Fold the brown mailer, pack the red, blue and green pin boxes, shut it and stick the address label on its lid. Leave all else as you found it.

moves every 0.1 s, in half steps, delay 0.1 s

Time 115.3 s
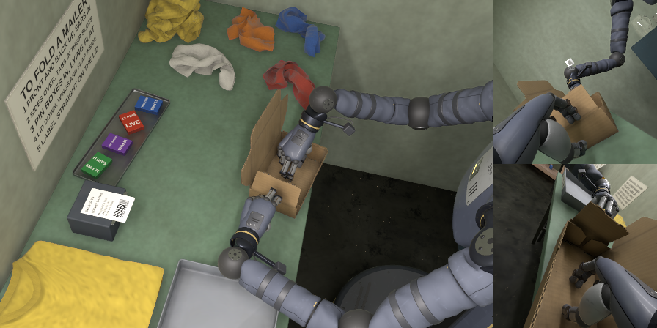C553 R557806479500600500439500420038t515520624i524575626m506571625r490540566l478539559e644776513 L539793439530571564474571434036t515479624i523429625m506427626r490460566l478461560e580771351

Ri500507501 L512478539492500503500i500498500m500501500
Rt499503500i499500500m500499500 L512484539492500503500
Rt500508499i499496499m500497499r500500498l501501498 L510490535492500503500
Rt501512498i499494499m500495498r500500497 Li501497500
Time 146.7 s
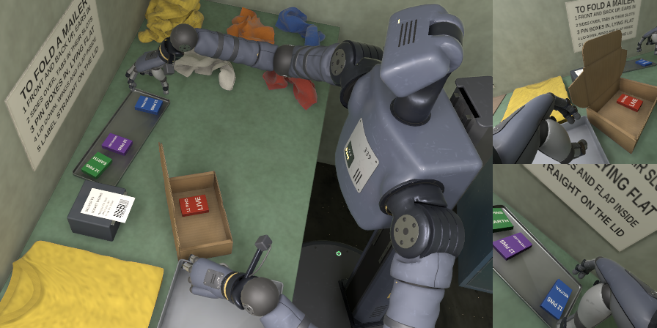C553 R449789534501600499401501517082t515498625i524595626m507595625r490540566l479540559e549764544 L500780388497588548597514480036t515478624i524428625m507428626r490460566l479460559e587761311

R497506500500504500500
hold
hold
R498520501501500502500
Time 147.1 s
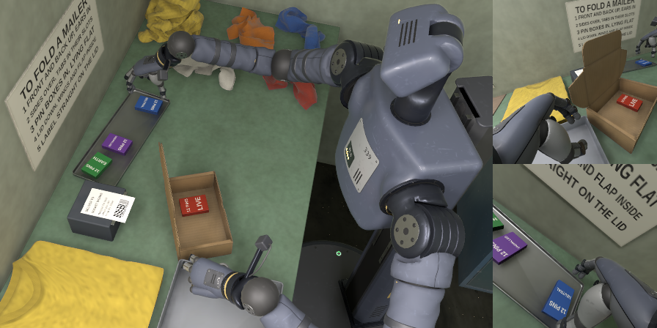C553 R448792533500600499403500523082t515498625i524595626m507595625r490540566l479540559e548766542 L500780388497588548597514480036t515478624i524428625m507428626r490460566l479460559e587761311

R496538501
R496546501502502499500
R496542501
R494532502
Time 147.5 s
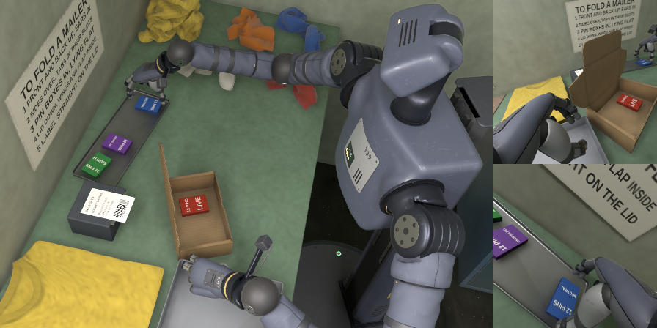C553 R447801534500600500403500524082t515498625i524595626m507595625r490540566l479540559e548768540 L500780388497588548597514480036t515478624i524428625m507428626r490460566l479460559e587761311

R492518503
R488508504
R488504504
R494508502t500501500
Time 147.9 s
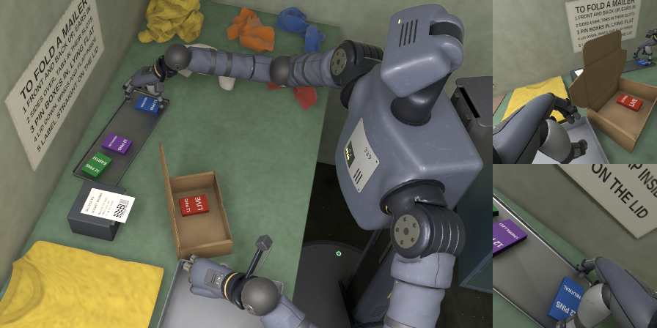C553 R445804534500600500403500524083t515497624i524595626m507595625r490540566l479540559e547769539 L500780388497588548597514480036t515478624i524428625m507428626r490460566l479460559e587761311

R498512501t499500500i500496500m499496500
R498510501t499500500i500489500m499488500
R500506500t500499500i500489500m500488500
Rt501504500i500501500m500501500
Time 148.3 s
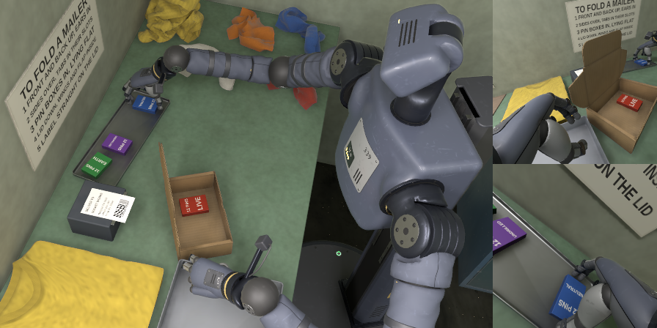C553 R444805535500600500403500524074t514496624i524586626m506586625r490540566l479540559e547769538 L500780388497588548597514480036t515478624i524428625m507428626r490460566l479460559e587761311

Rt501511501i500501500m500501500r500500499l500500499
Rt501516501i499498500m500498500r500500497l500500497
Rt500517500i499493500m500494499
Rt500513500r500500497l501500498
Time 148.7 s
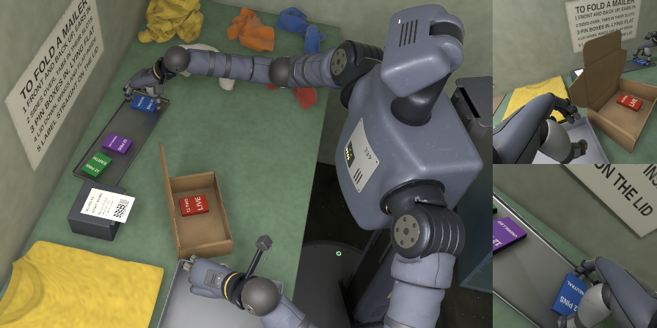C553 R445806535500600500403500524068t516504625i524587626m506587625r490540564l479540557e547769538 L500780388497588548597514480036t515478624i524428625m507428626r490460566l479460559e587761311

Rt500513500i500493500m500493499r500500497l501501498
R500498500l501501498
R500492500r500500497l500500498
R500476500l500500498
R500460500r500501497l500500498
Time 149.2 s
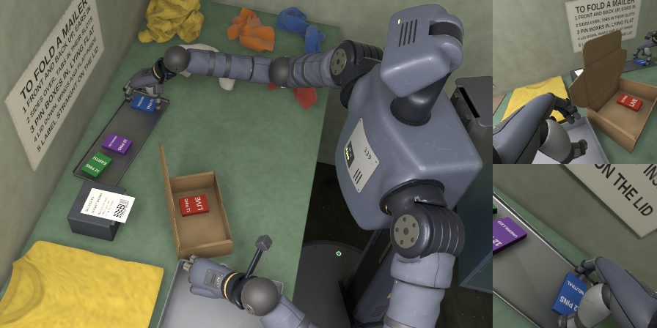C553 R445805535500600500403500524067t515505625i524587626m506587625r490540560l479540554e547769538 L500780388497588548597514480036t515478624i524428625m507428626r490460566l479460559e587761311

R500452500
R500450500l500501498
R500466500r499501499
hold
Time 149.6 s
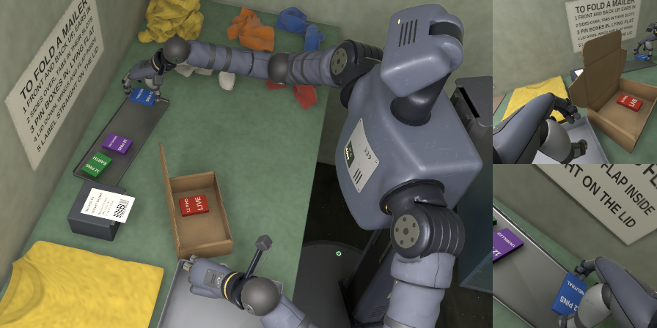C553 R445796535500600500403500524067t515505625i524587626m506587625r490541557l479541552e546766540 L500780388497588548597514480036t515478624i524428625m507428626r490460566l479460559e587761311

hold
Rr500501499
R502494499
R512472499500494500500
R525452493500490500500
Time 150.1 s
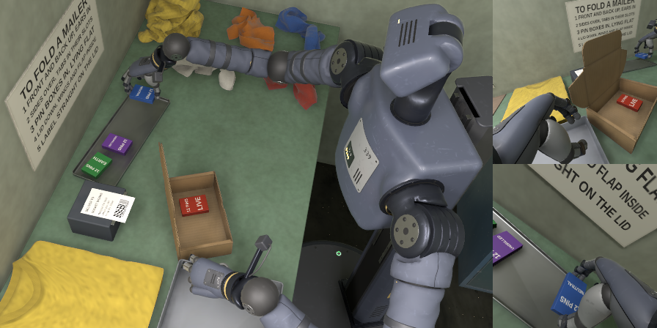C553 R445794534500600500403500524067t515505625i524587626m506587625r490542556l478541551e545766540 L500780388497588548597514480036t515478624i524428625m507428626r490460566l479460559e587761311

R547448479500486500500
R563456463498484501500
R568472447500484500500
R566484435500484500500
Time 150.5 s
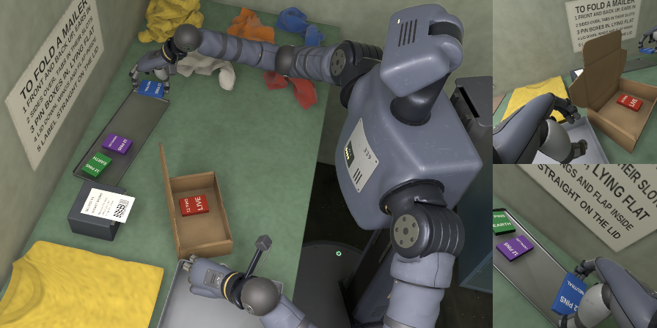C553 R456783529499600500401499513067t515505625i524587626m506587625r490542556l478541551e553764546 L500780388497588548597514480036t515478624i524428625m507428626r490460566l479460559e587761311

R562494426499484498500
R558498422499482498500
R553502418499482498500
R549502416499484498500
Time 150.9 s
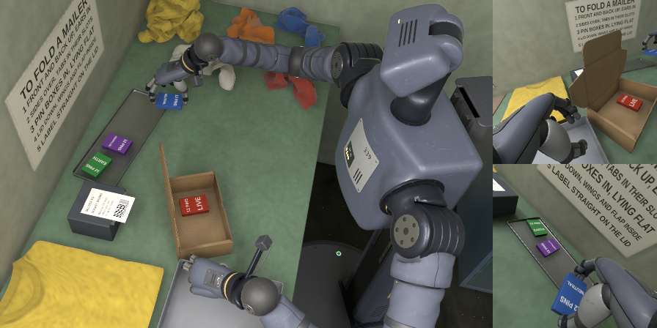C553 R467782515499600501400499502067t515505625i524587626m506587625r490542556l478541551e558766546 L500780388497588548597514480036t515478624i524428625m507428626r490460566l479460559e587761311

R545504414500484500500
R542504414500484500500
R541504412499484498500
R536504410499482498500
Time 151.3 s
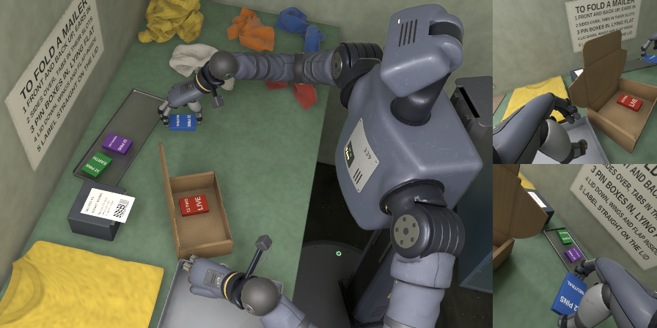C553 R478783497499600501401499490067t515505625i524587626m506587625r490542556l478541551e560770543 L500780388497588548597514480036t515478624i524428625m507428626r490460566l479460559e587761311

R531504410500482500500
R528502409500486500500
R524500410497490500500
R519500411497492500500
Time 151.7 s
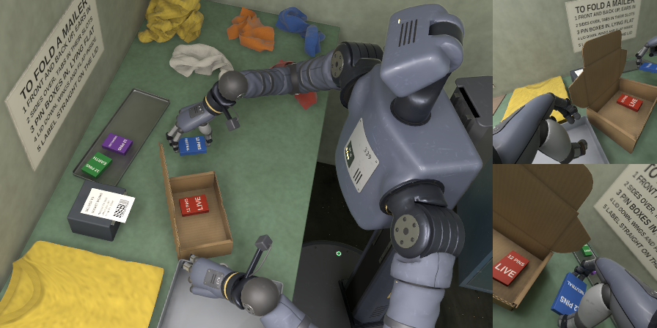C553 R485784477499600501402499478067t515505625i524587626m506587625r490542556l478541551e555775536 L500780388497588548597514480036t515478624i524428625m507428626r490460566l479460559e587761311

R516500414
R515498415
R513498413
R515500412
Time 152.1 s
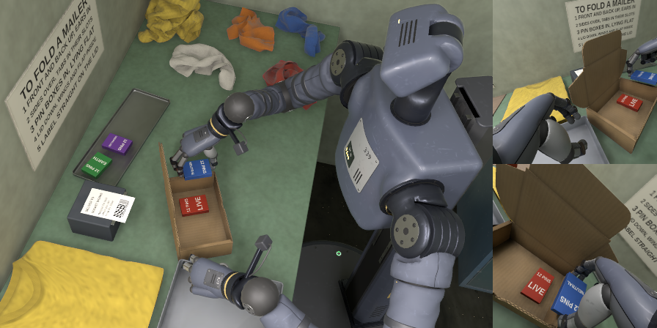C553 R489784458499600500403499474067t515505625i524587626m506587625r490542556l478541551e547780522 L500780388497588548597514480036t515478624i524428625m507428626r490460566l479460559e587761311

R516500414
R515500415
R513502416
R513508416
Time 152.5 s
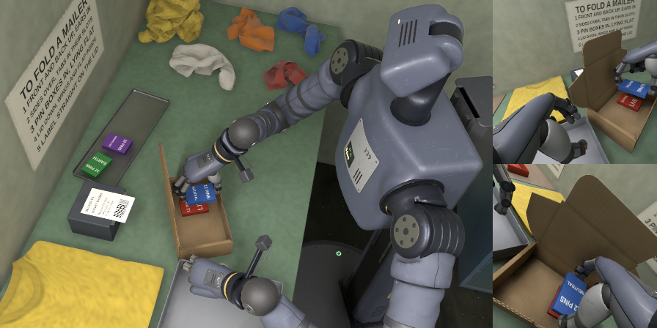C553 R493784436500600500403499475067t515505625i524587626m506587625r490542556l478541551e541784501 L500780388497588548597514480036t515478624i524428625m507428626r490460566l479460559e587761311

R511520423e490504445
R511536436e486496473
R506554459e499500498
R502564483e517508512
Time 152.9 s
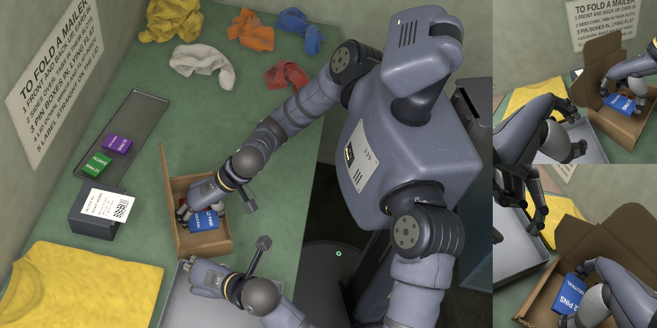C553 R495790421499600500403499474067t515505625i524587626m506587625r490542556l478541551e539784494 L500780388497588548597514480036t515478624i524428625m507428626r490460566l479460559e587761311

R500564497e528512516
R500554500e533516510
R500538500e528512503
R500524500t501510500i500495500m500494500r500501500
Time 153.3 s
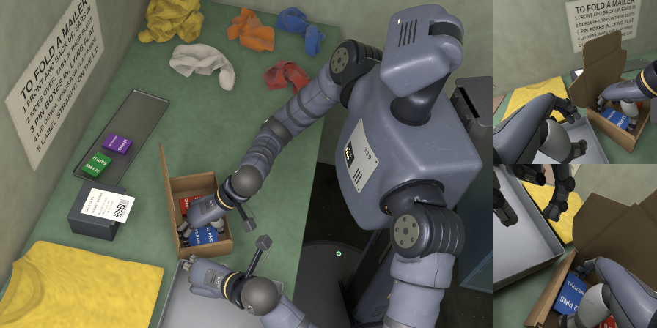C553 R495802420500600500403500474067t515505625i524587626m506587625r490542556l478541551e544786496 L500780388497588548597514480036t515478624i524428625m507428626r490460566l479460559e587761311

R500512500t500503500i500498500m500498500
R501506502t500499500i500501500m500501500r500499500
Rt500498500i500502500m500502500r500499500
Rt500498500i500503500m500503500
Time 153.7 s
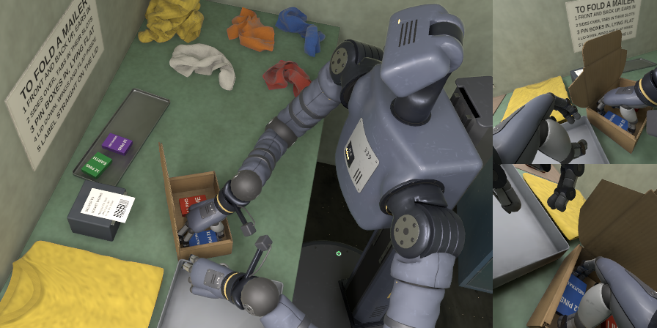C553 R495806419499600499403499474070t515503625i524588626m506588625r490542556l478541551e546787497 L500780388497588548597514480036t515478624i524428625m507428626r490460566l479460559e587761311

hold
Rm500502500
Rt500502500i500501500
Rt500502500
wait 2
R500472500
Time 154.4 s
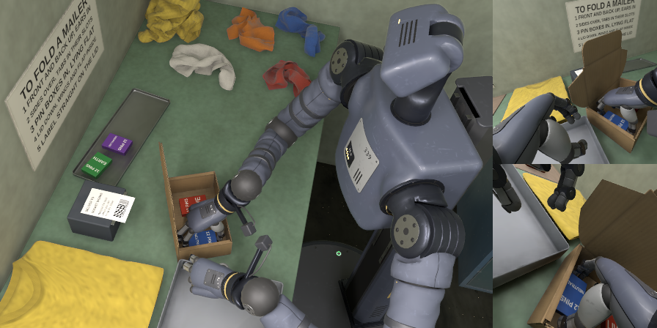C553 R495806420499600499403499474072t515503625i524591626m506590625r490542556l478541551e546787497 L500780388497588548597514480036t515478624i524428625m507428626r490460566l479460559e587761311

R500442503
R501424507t500499500i500502500m500503500r500499502l500499501
R502420516t500496500i500505500m500505500r500498503l501497503e457478493
R504434538503498500500r500499506l500498505e462478520
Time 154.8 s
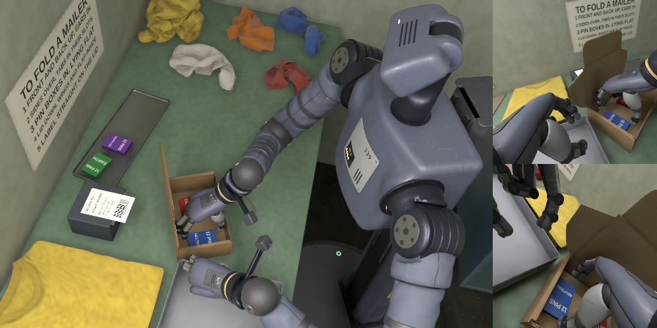C553 R495793421499600499403499474074t515502625i524592626m506592625r490541557l478541552e542786494 L500780388497588548597514480036t515478624i524428625m507428626r490460566l479460559e587761311

R501454563503496500500t500497500
R496474582503492500500t500498500m500501500r500500503l500500502
R492488593504486502500r500500502l501500502
R487496597505482503500r500500502
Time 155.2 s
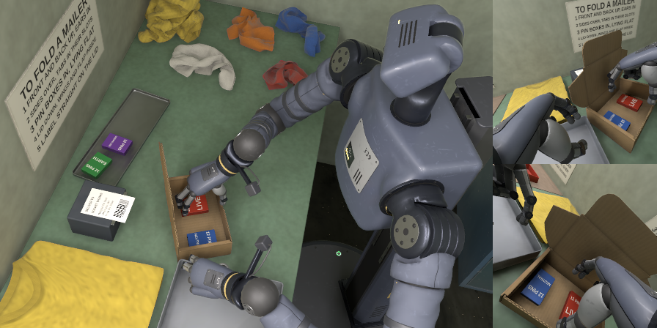C553 R495784435498600501405499470082t515498625i524595626m506595625r490540563l478539556e538782503 L500780388497588548597514480036t515478624i524428625m507428626r490460566l479460559e587761311

R484496596505480503500r500500502
R480494594507480505500r500500502l500500502
R476494595507480505500r500500502
R469496593505480503500
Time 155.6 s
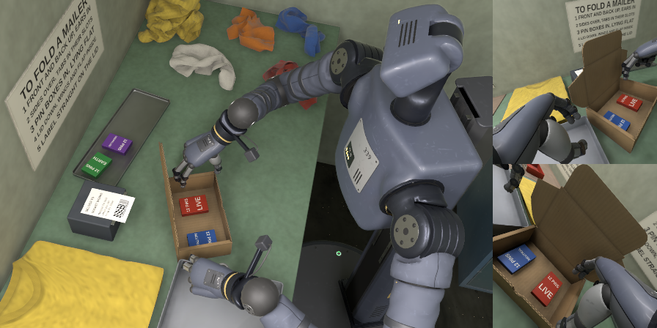C553 R490783456494600505410497456083t515498625i524595626m506596625r490540565l479539558e544776526 L500780388497588548597514480036t515478624i524428625m507428626r490460566l479460559e587761311

R461496589505482503500l500500501
R452494581505482503500
R439494571507482505500
R425496556507480505500
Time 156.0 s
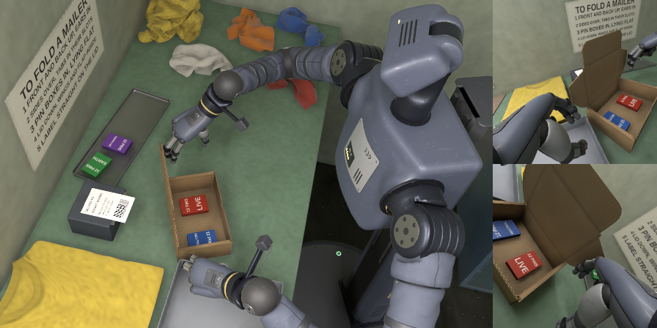C553 R481782475491599508418497443083t515498625i524595626m506596625r490540566l478539560e549765544 L500780388497588548597514480036t515478624i524428625m507428626r490460566l479460559e587761311

R414498539504480505500
R406500523504482505500
R404502507507482505500
R404504497508480507500
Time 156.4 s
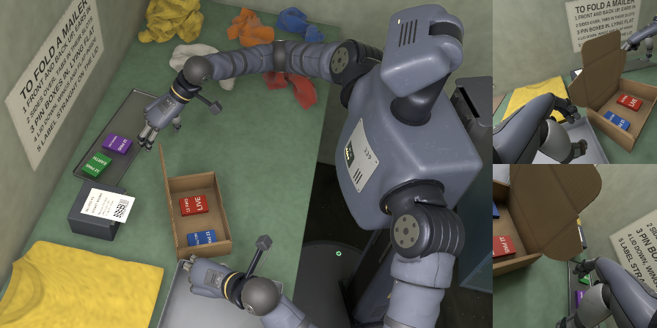C553 R461782483486599510427497432083t515498625i524595626m506596625r490540566l478539560e544760545 L500780388497588548597514480036t515478624i524428625m507428626r490460566l479460559e587761311

R405506488507480505500
R405510483507480505500
R406514480505480506500
R407520476505480506500
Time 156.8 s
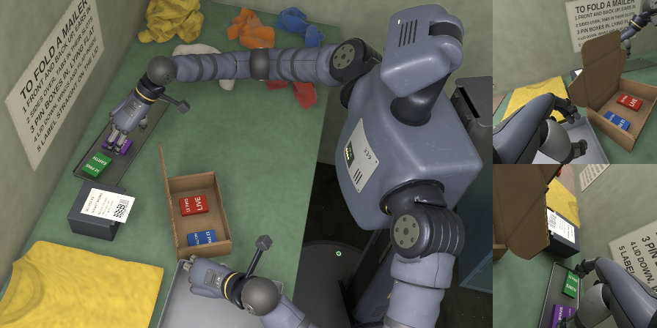C553 R440783480481597512439498421083t515498625i524595626m506596625r490540566l478539560e529758534 L500780388497588548597514480036t515478624i524428625m507428626r490460566l479460559e587761311

R412524475507482505500
R429532477507484505500
R447536481505486506500
R471526489502490503500
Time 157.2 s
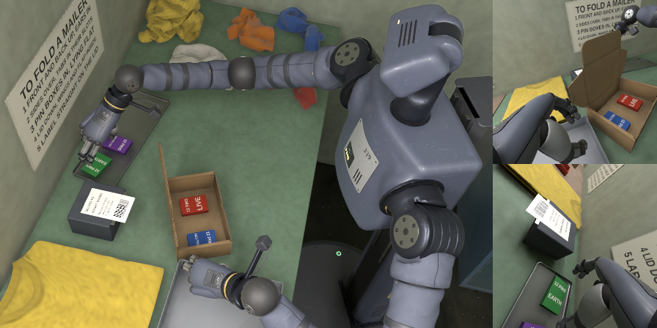C553 R422789475477596513450500414083t515498625i524595626m506596625r490540566l478539560e517755520 L500780388497588548597514480036t515478624i524428625m507428626r490460566l479460559e587761311

R492510496501496502500
hold
hold
R502520503
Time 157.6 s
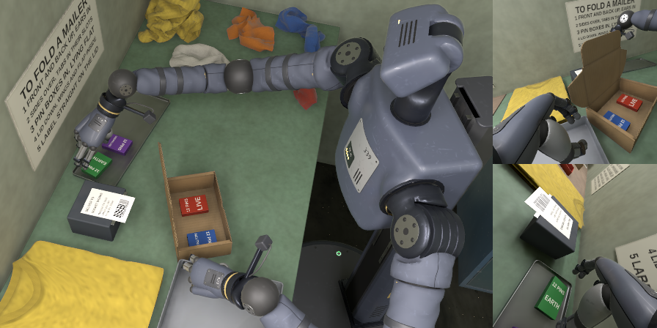C553 R420792474475596513452500412083t515498625i524595626m506596625r490540566l478539560e515754516 L500780388497588548597514480036t515478624i524428625m507428626r490460566l479460559e587761311

R504542505
R502550503
R501544502499502498500t500502500i500498500m500498500
R504532505t500503500i499499500r500500499
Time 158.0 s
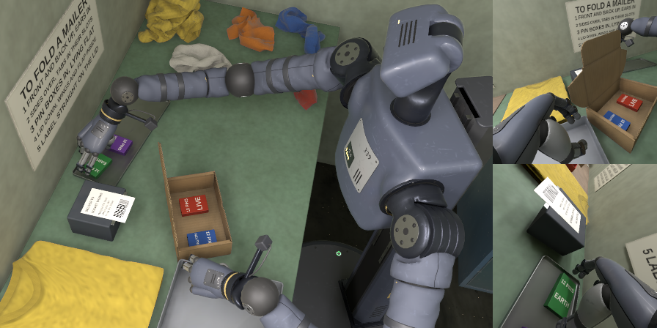C553 R420800475476596513452500412083t515498625i524595626m506596625r490540566l478539560e516756515 L500780388497588548597514480036t515478624i524428625m507428626r490460566l479460559e587761311

R503518508t500502500i500499500r499500500
R502510506t500503500i500498500m500497500
R501510504t500508501i500495501m500495500r500500498l501501498
R501510502t500499500i500499500m500501500r501500500l501500500
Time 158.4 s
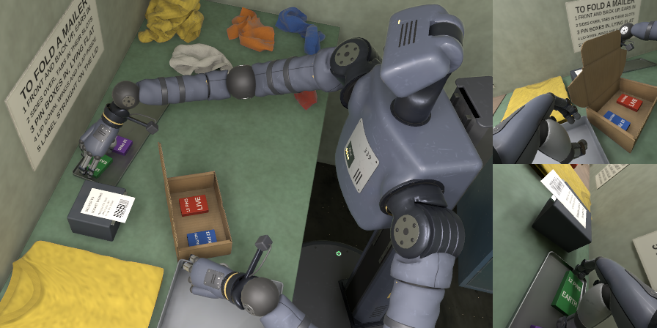C553 R421804476476596513452500413076t515501625i524594626m506592625r490540566l478539560e517758515 L500780388497588548597514480036t515478624i524428625m507428626r490460566l479460559e587761311

R501512502
Ri500502499r500500501l500500501
hold
Ri500502500
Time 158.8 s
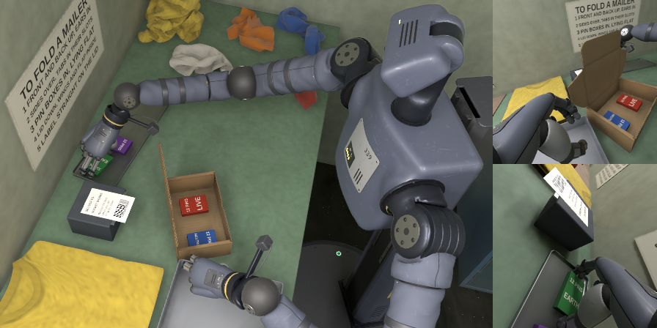C553 R421805477476596513452499413078t515500625i524593625m506594625r490540566l479539560e517759514 L500780388497588548597514480036t515478624i524428625m507428626r490460566l479460559e587761311

Rt500506499i500492500m500491500
Rt500510499i500489500m500488500
Rt500510500
Rt500502501i500501501m500501500
Rt500508501i500500501m500499500r500501498l500500498
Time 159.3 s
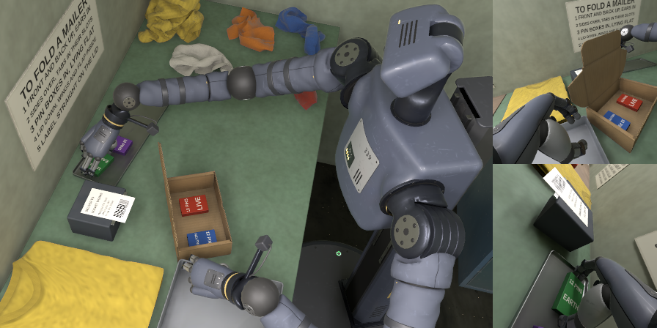C553 R421805476476596512452499413068t516504624i523588625m506587626r490540566l479539560e517759514 L500780388497588548597514480036t515478624i524428625m507428626r490460566l479460559e587761311

Rt500514500i500497500m500496499r500500497l501500497
Ri500495500m500494499r500500497
Rt500513500i500492500m500491499r500500497l501501497
Rt500513499i500491500m500490499r500500497
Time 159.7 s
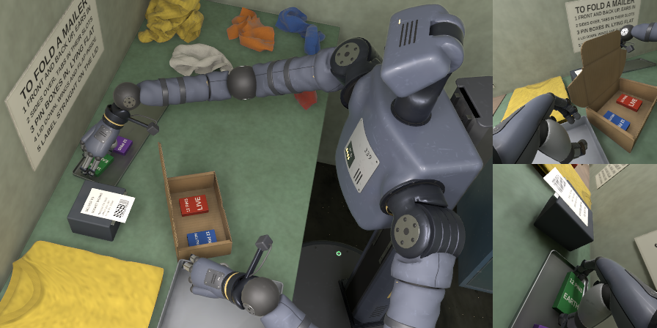C553 R421805476476596512452499413067t515507625i523589625m507589625r490540562l479540556e517759515 L500780388497588548597514480036t515478624i524428625m507428626r490460566l479460559e587761311

Rr500500497l500500498
Ri500492500r500500497l500500498
R501500502
R501488502m499492499r500501497l500501498
R500472500
R499456498
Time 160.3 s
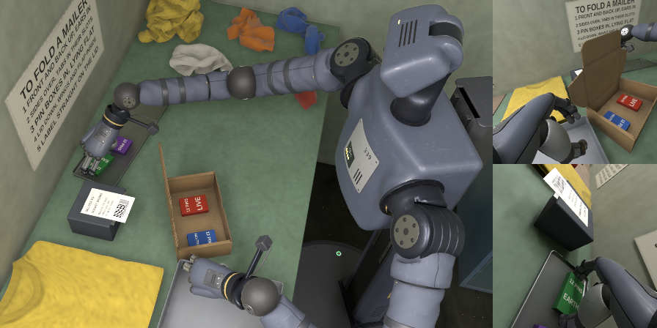C553 R421804476476596513452500413067t515506624i523588625m506588625r490541558l479540553e517758515 L500780388497588548597514480036t515478624i524428625m507428626r490460566l479460559e587761311

R500446500m500492499r499501499l500501499
R501454502
hold
R500496500r500502499
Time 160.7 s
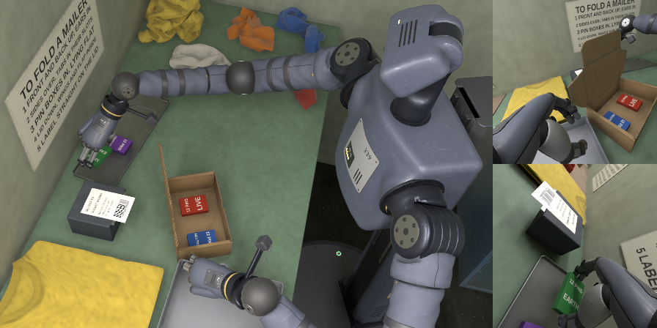C553 R421795477476596513451500413067t515506624i523588625m506588625r490542557l478542552e516756517 L500780388497588548597514480036t515478624i524428625m507428626r490460566l479460559e587761311

hold
hold
R518478504499508498500
R539458508495518497500
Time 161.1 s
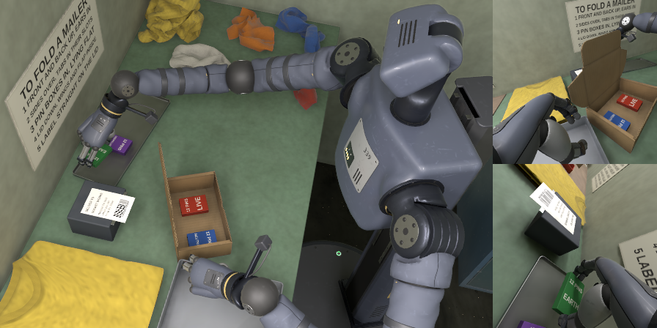C553 R421795477476596513451500413067t515506624i523588625m506588625r490543556l478542551e516755517 L500780388497588548597514480036t515478624i524428625m507428626r490460566l479460559e587761311

R562454515493524495500
R578462518492528493500
R586472519492530493500
R589480516492528493500
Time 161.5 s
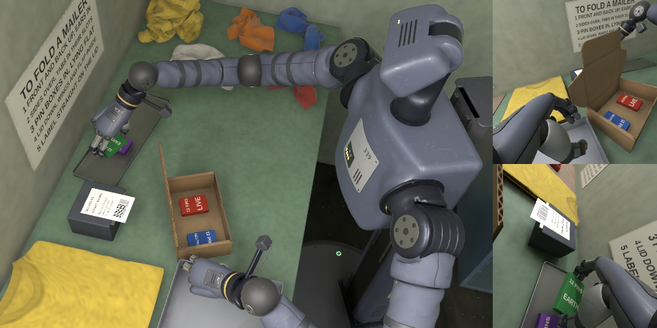C553 R433786479481597512437498422067t515506624i523588625m506588625r490543556l478542551e524758527 L500780388497588548597514480036t515478624i524428625m507428626r490460566l479460559e587761311

R592486514492528493500
R594490513491530492500
R594494510491530492500
R595496507491528492500
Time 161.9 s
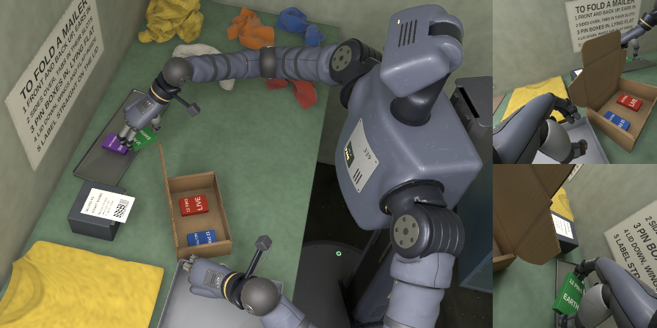C553 R453782483488599510422497438067t515506624i523588625m506588625r490543556l478542551e537760539 L500780388497588548597514480036t515478624i524428625m507428626r490460566l479460559e587761311

R594500500491528492500
R592504491494530492500
R584508475494530492500
R572508456492528493500
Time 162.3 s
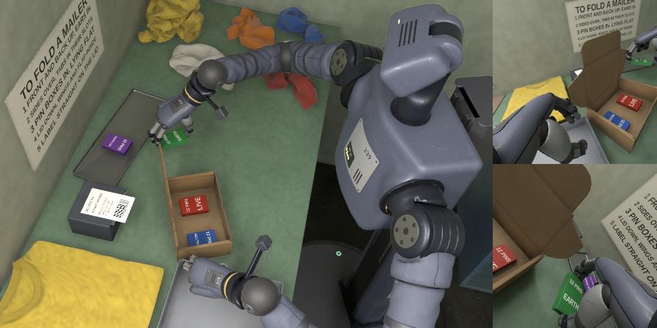C553 R474782483495600505410497457067t515506624i523588625m506588625r490543556l478542551e549761547 L500780388497588548597514480036t515478624i524428625m507428626r490460566l479460559e587761311

R553508435492522493500t501515500i500494500
R532506421495518494500
R519502414
R513500413
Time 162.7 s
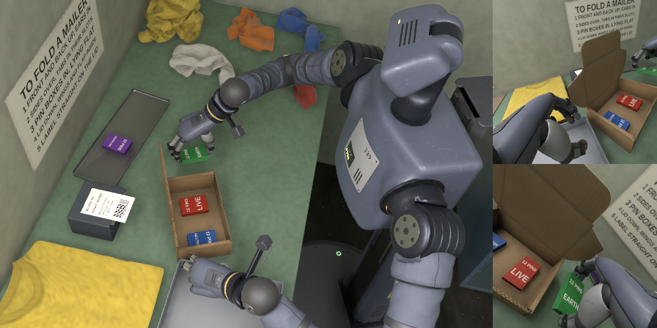C553 R487784467500600500403500475067t515506625i523588625m506588625r490543556l478542551e547772534 L500780388497588548597514480036t515478624i524428625m507428626r490460566l479460559e587761311

R512500415
R512500415
R512502415
R510508416
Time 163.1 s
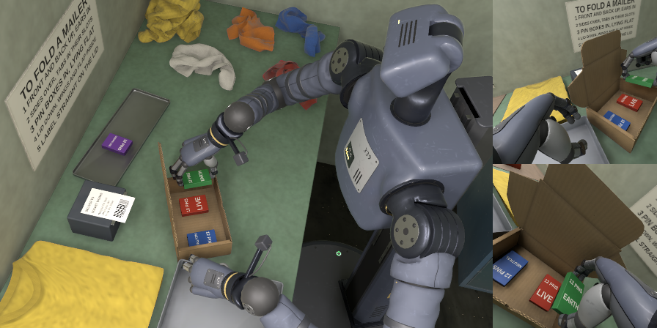C553 R490784448500600501403500474067t515506625i524588625m506588625r490543556l478542551e539778517 L500780388497588548597514480036t515478624i524428625m507428626r490460566l479460559e587761311

R508522425
R506540439
R504556463
R502564483
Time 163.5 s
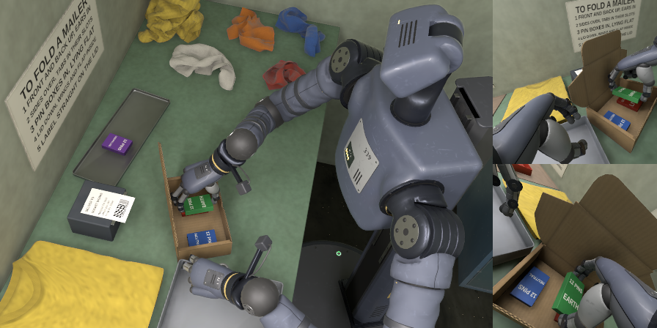C553 R491791433500600501403500474067t516506625i524588625m506588625r490543556l478542551e539781507 L500780388497588548597514480036t515478624i524428625m507428626r490460566l479460559e587761311

R502562496
R501554502e521506517
R501538502e513502513
R500524500t501511500i499495500m500494499
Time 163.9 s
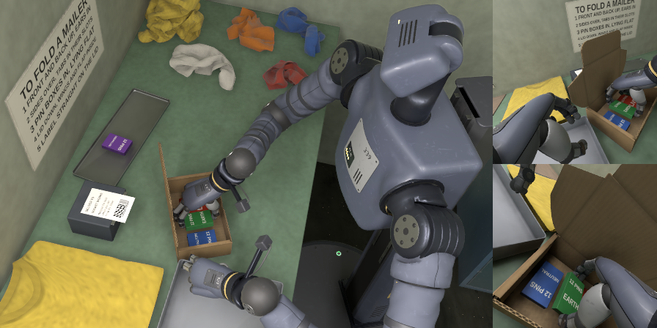C553 R492803432500600501403500474067t516506625i524588625m506588625r490543556l478542551e543783509 L500780388497588548597514480036t515478624i524428625m507428626r490460566l479460559e587761311

R500512500500502500500t500504500i500498500m500498500
R500508503t500499500i500501500m500501500
Rt499498500i500502500m500502500
Rt500497500i500504500m500504500
